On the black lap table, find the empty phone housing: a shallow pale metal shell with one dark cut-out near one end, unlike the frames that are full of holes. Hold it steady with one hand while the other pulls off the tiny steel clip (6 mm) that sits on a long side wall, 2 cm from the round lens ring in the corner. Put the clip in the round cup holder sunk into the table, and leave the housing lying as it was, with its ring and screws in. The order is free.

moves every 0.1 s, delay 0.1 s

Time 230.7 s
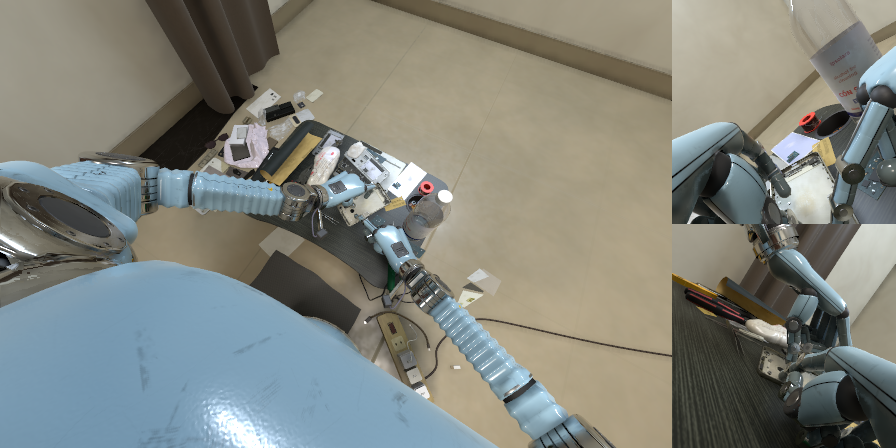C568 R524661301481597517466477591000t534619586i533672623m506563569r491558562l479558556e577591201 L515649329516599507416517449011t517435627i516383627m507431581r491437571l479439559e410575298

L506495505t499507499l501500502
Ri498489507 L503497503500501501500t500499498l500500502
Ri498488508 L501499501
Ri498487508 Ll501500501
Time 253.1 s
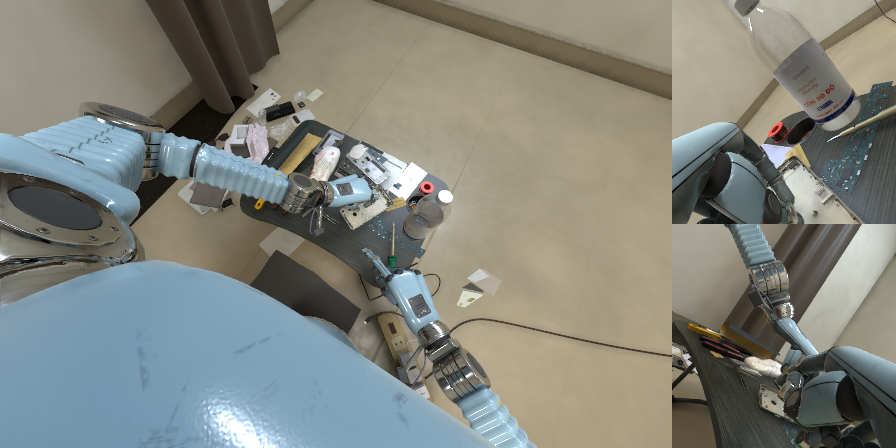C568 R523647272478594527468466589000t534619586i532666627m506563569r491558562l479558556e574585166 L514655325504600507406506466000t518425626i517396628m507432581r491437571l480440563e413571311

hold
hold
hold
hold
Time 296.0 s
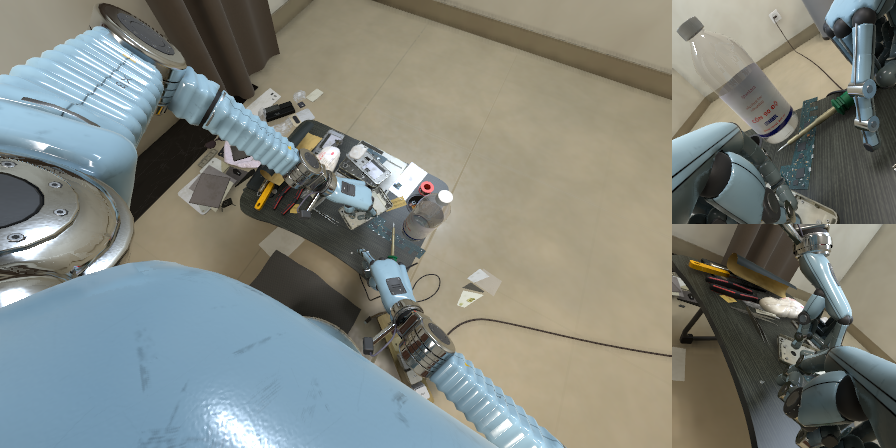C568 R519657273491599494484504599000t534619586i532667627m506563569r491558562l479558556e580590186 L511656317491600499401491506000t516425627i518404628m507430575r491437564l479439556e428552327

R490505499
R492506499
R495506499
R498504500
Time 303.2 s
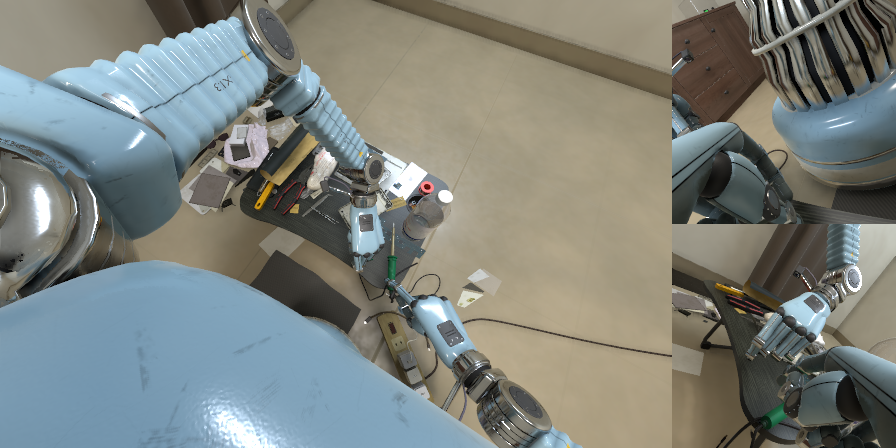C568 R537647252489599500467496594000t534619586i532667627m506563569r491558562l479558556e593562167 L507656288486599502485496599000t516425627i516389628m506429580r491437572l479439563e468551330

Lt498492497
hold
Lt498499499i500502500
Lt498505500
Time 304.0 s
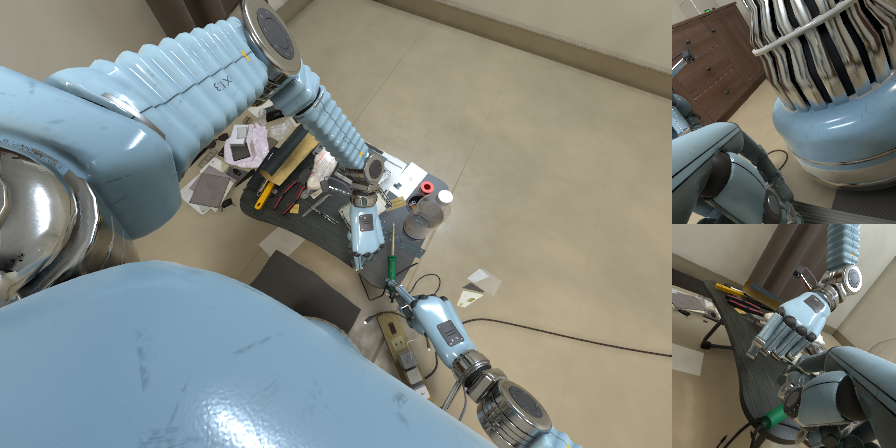C568 R537647252489599500467496594000t534619586i532667627m506563569r491558562l479558556e593562167 L507656288486599501484497599000t517425626i516392628m507431581r490437572l479439563e468551330

Lt498496500i500502500
Lt498500499
Lt498492497i500502500
Li500502500
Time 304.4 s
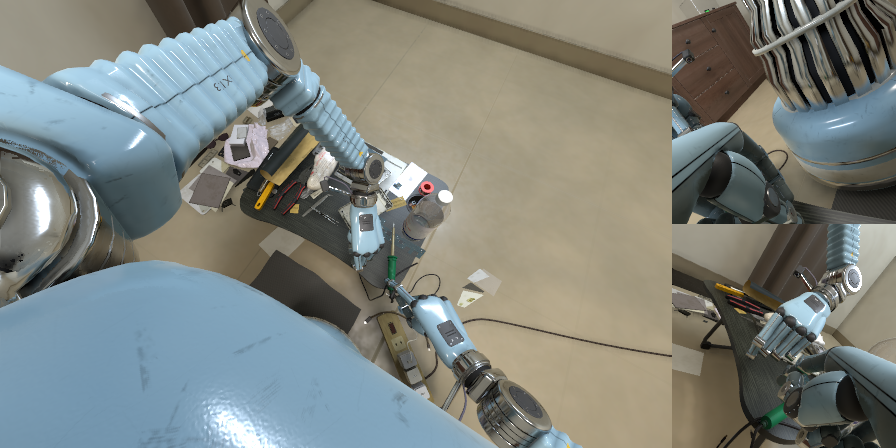C568 R537647252489599500467496594000t534619586i532667627m506563569r491558562l479558556e593562167 L507656288486599501484497599000t517424627i516393628m507429581r490437572l479439563e468551330

Lt498502500i500502500
Li500498500
hold
hold
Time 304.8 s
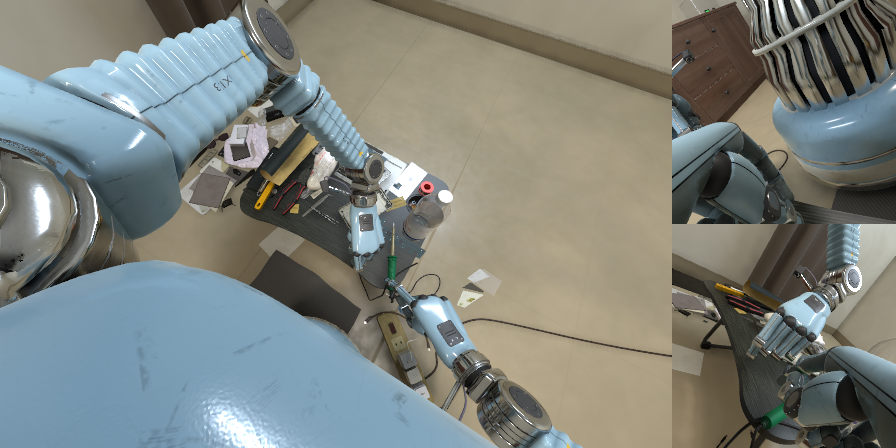C568 R537647252489599500467496594000t534619586i532667627m506563569r491558562l479558556e593562167 L507656288486599501484497599000t517425627i517393628m507430581r490437572l479439563e468551330

Lt498495499i500497500
hold
Lt498496499i500497500
Lt498501499
Lt498502499
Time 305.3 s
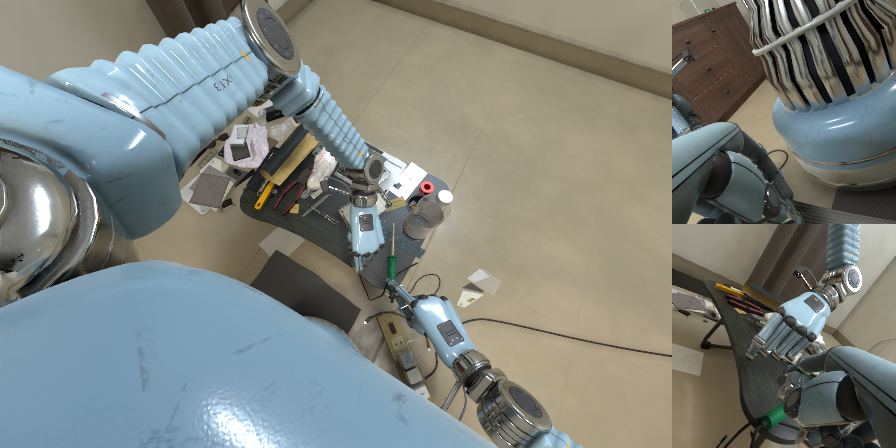C568 R537647252489599500467496594000t534619586i532667627m506563569r491558562l479558556e593562167 L507656288486599501484497599000t517424627i517389628m507429581r490437572l479439563e468551330

Li500499499
Lt498497500
Lt498496500
hold
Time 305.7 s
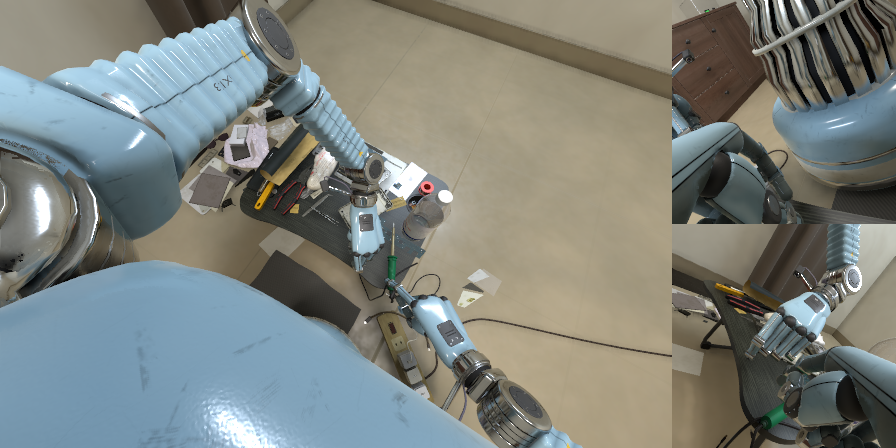C568 R537647252489599500467496594000t534619586i532667627m506563569r491558562l479558556e593562167 L507656288486599501484497599000t517425627i517388628m507431581r490437572l479439563e468551330

Lt498501499
hold
hold
Lt498495499
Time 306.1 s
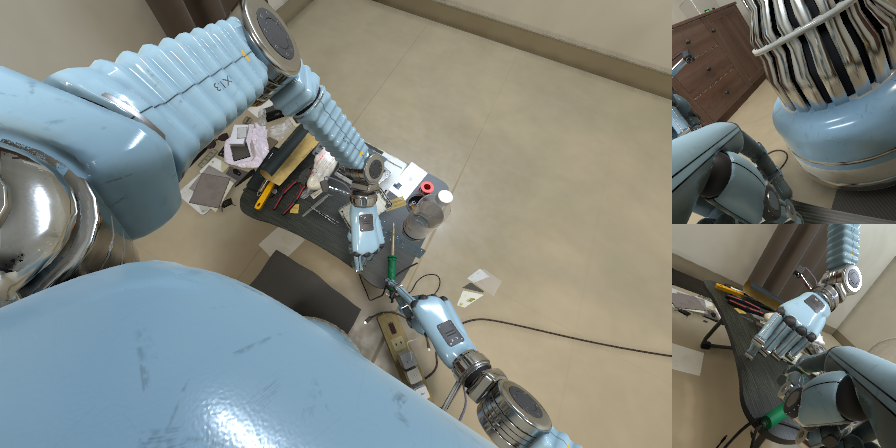C568 R537647252489599500467496594000t534619586i532667627m506563569r491558562l479558556e593562167 L507656288486599501484497599000t517425627i517388627m507430581r490437572l479439563e468551330

hold
hold
Lt498495499
hold
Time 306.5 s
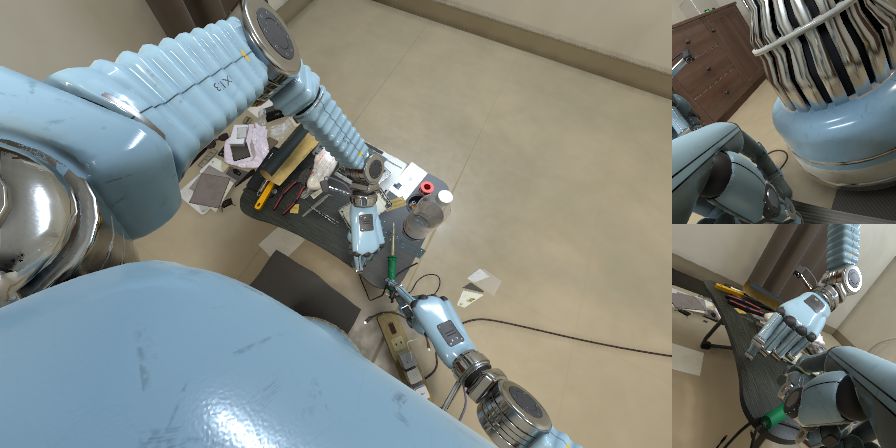C568 R537647252489599500467496594000t534619586i532667627m506563569r491558562l479558556e593562167 L507656288486599501484497599000t517424627i517388627m507429581r490437572l479439563e468551330

Lt498502499
Lt498495498
Li500502500r500500499l501500499
Lm500502497r500500497l501500497
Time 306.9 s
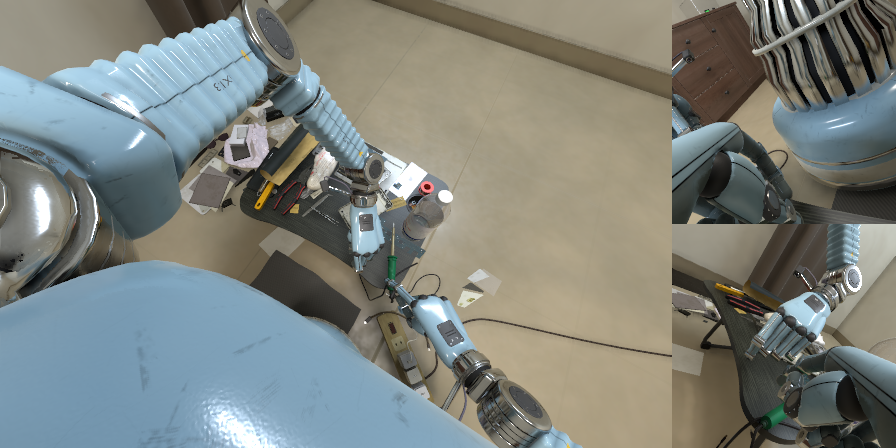C568 R537647252489599500467496594000t534619586i532667627m506563569r491558562l479558556e593562167 L507656288486599501484497599000t517424627i517388627m507429581r490437572l479439563e468551330

Lt498502500i500505500m500502500r500499500l501500500
Lt498503500
Li500505500
Lt498499500i500504500
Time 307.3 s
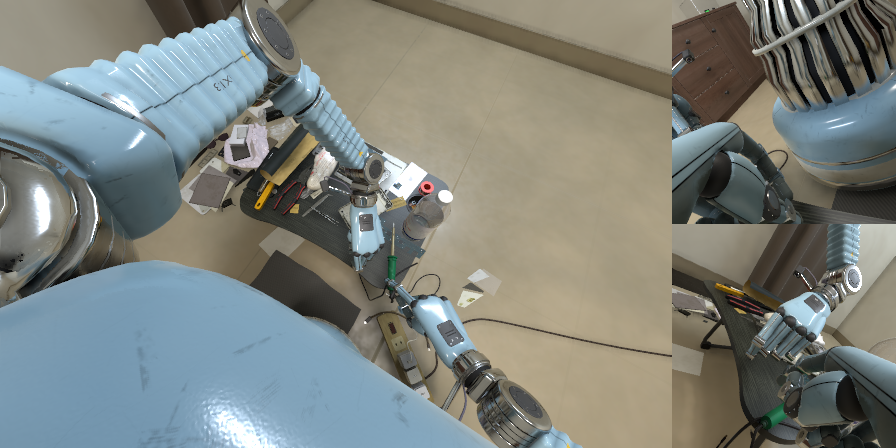C568 R537647252489599500467496594000t534619586i532667627m506563569r491558562l479558556e593562167 L507656288486599501484497599000t517424627i517392627m506430581r491437571l480439562e468551330

Lt498495499i500504500
Li500504500
Lt498501499i500504500
Li500504500
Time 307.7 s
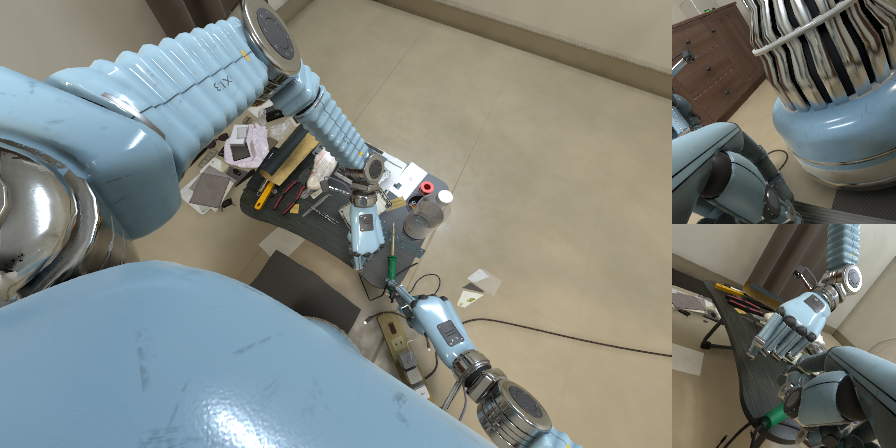C568 R537647252489599500467496594000t534619586i532667627m506563569r491558562l479558556e593562167 L507656288486599501484497599000t517423627i517395628m506429581r491437572l480439562e468551330

Li500505500
Lt498496500i500505500
Li500505500
Li501505500
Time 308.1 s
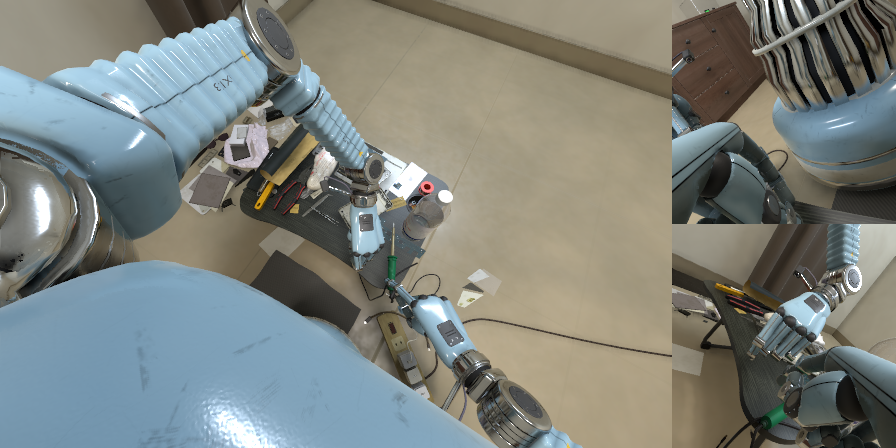C568 R537647252489599500467496594000t534619586i532667627m506563569r491558562l479558556e593562167 L507656288486599501484497599000t517425627i517398628m507431581r491437572l480439562e468551330

Lt499499499i501505500
Lt499491497i501505500
Lt498495498i500501499
Lt498494498i500501499m500503498r500500497l500500498
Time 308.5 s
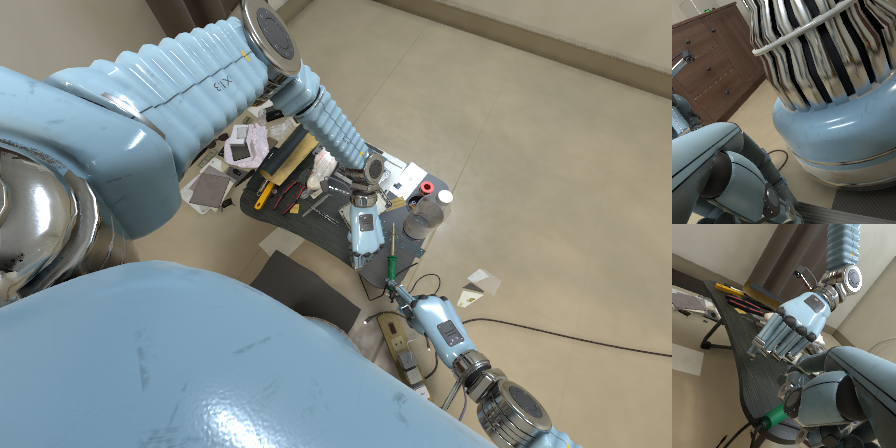C568 R537647252489599500467496594000t534619586i532667627m506563569r491558562l479558556e593562167 L507656288486599501484497599000t517424627i518403628m507429581r491437572l480439562e468551330

Li500502499m500502497r500501496l500500497
Lm500502496l501500497
Li501501500r500500496l501500497
Lm499502497
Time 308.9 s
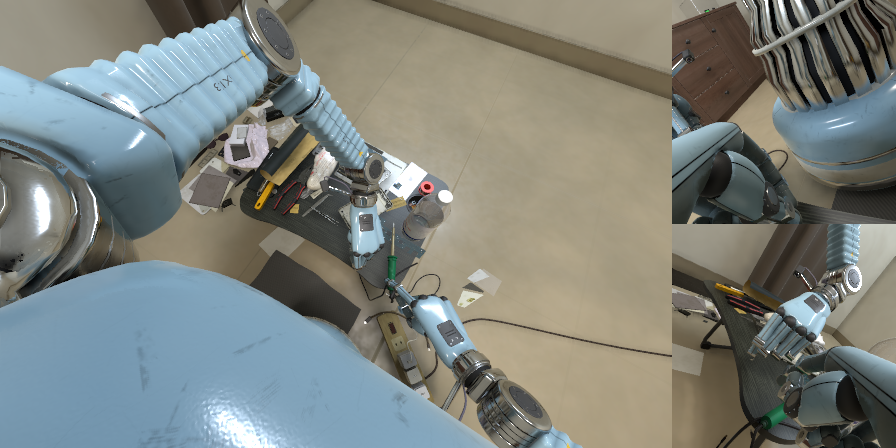C568 R537647252489599500467496594000t534619586i532667627m506563569r491558562l479558556e593562167 L507656288486599501484497599000t517421626i518404627m506428580r491438569l479439560e468551330

L500500502501499500500t498499500i500498500m499502499r500500499l501500500
L500500504502499500500t499503500i500494500m499503500r500500503l500500502
L499500505t499507501i500492501m499504502r499499504
L499502506t499504500r499500503l500500502
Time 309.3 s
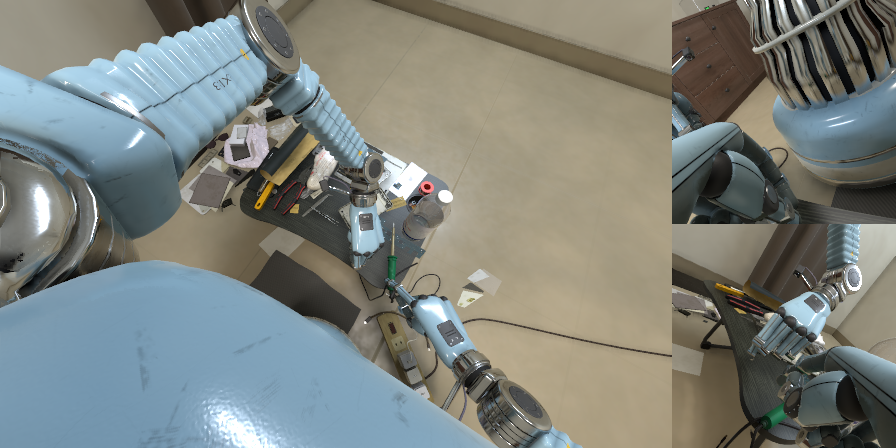C568 R537647252489599500467496594000t534619586i532667627m506563569r491558562l479558556e593562167 L507656289486599503483495599000t516422627i519402627m505428579r491438568l479439559e468551330

L500504505500499500500r500499502l501500502
L500505503t499501500i499499500
L499506501t499502500l501500501
L500506500t499501500l501500501
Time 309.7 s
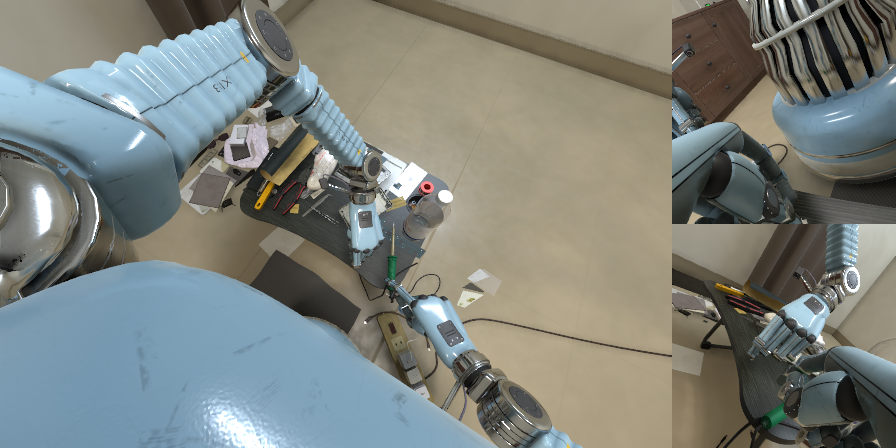C568 R537647252489599500467496594000t534619586i532667627m506563569r491558562l479558556e593562167 L507657291486599503483495598000t516427627i519396628m504431581r491437571l479439561e467552330

L500505500t500499499m501500500
L500504500
L500503500
L500502499i499500500
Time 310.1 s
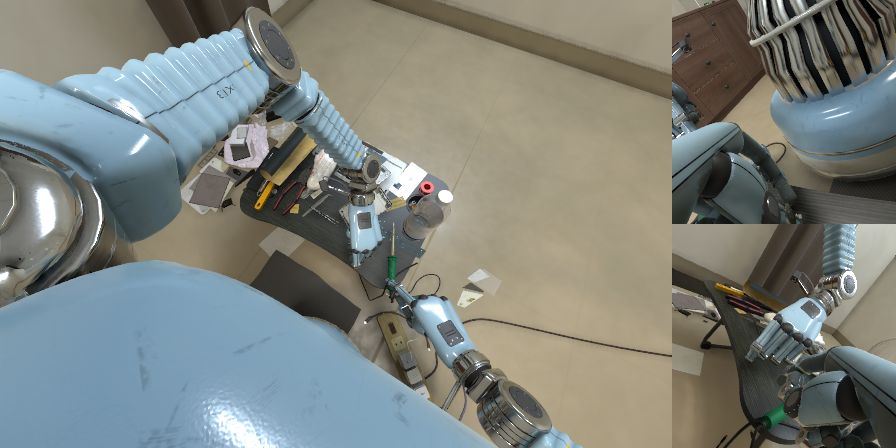C568 R537647252489599500467496594000t534619586i532667627m506563569r491558562l479558556e593562167 L506660291486599503483495598000t516427626i519396628m505432581r491437571l480439562e468554329

L500502499
L500501500m501500500
Li499501499
hold
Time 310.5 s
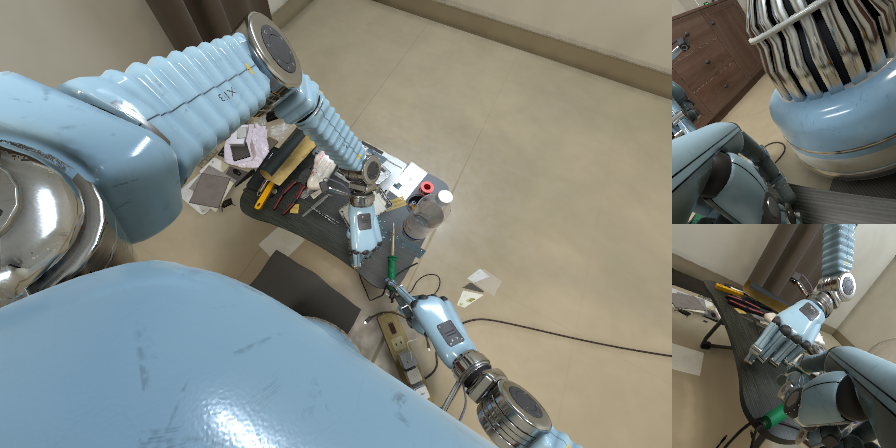C568 R537647252489599500467496594000t534619586i532667627m506563569r491558562l479558556e593562167 L507661291486599503483495598000t516426626i518395628m506432581r491437571l480439562e468555329

Li499501500
Lm501500501
L500500500
L500501500
L500501500499500500500
L500501500
L500502500
